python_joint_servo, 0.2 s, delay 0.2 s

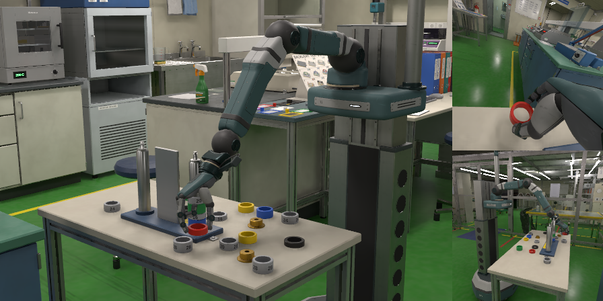R joints -3 72 72 -7 36, 774 63 76, 17 36 -92, 91 -43 0, 29, tips 15 15 124, 15 74 125, 7 44 68. Torso joints 737. Base. Camera 1730 1159 593, -68 -70 -22, -72 70 -1
arm.servo_j([-0.044, 1.262, 1.260, -0.130, 0.621])
arm.gripper.move(0.029)
arm.move_thumb(0.015, 0.015, 0.124)
arm.move_index(0.015, 0.074, 0.125)
arm.move_middle(0.007, 0.044, 0.068)
torso.move(0.737)
base.move(0.000, 0.000, 0.000)

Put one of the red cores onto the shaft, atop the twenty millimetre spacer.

arm.servo_j([0.007, 0.951, 1.545, -0.084, 0.596])
arm.gripper.move(0.015)
arm.move_thumb(0.016, 0.025, 0.123)
arm.move_index(0.016, 0.064, 0.124)
arm.move_middle(0.007, 0.044, 0.065)
